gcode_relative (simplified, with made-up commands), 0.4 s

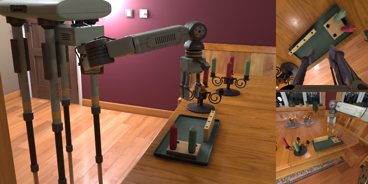R 739 8 975, -1 0 -100, -48 -88 0, 45. Base. Camera 1164 -1002 1324, -53 79 -30, 83 56 0

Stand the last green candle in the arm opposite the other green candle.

G91 G1 X44.0 Y-78.6 Z-15.8 A-0.2 B-0.1 C0.6 S44.5
